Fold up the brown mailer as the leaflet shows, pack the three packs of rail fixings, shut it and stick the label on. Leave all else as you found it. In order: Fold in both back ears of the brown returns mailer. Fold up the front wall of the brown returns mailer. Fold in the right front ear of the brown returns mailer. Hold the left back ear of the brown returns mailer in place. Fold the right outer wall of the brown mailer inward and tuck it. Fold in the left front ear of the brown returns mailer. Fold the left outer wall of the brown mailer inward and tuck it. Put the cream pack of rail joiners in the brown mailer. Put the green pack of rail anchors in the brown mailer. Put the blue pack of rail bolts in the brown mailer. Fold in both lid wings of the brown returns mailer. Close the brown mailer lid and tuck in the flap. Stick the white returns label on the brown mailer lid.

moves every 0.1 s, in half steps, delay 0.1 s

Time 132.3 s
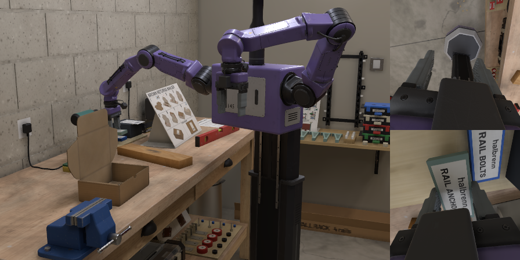C513 R402635849514599502543492590054e448536798 L527576636500600500426500568070e609507643

R634436391497502458500
R626448368493490465500
R613460353490482473500
R603468343486476480500
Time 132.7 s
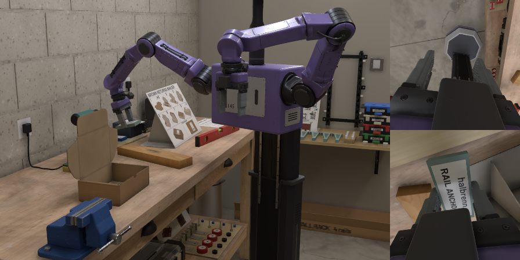C513 R419626837532595502544484588054e450526787 L527576636500600500426501568070e609507643

R596476339484472484500
R589480335482468487500
R583482332482466490500
R578484329480464492500
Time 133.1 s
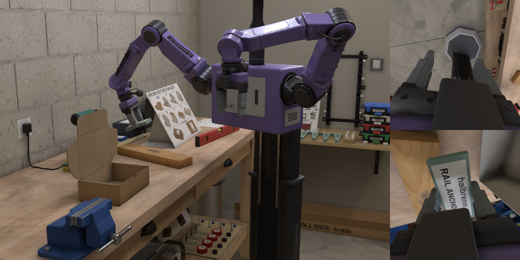C513 R435622811540592500528488595054e459511770 L527576636500600500426501568070e609507643

R573484327480462494500
R568486327479460496500
R564488326479458499500
R561490326479458499500
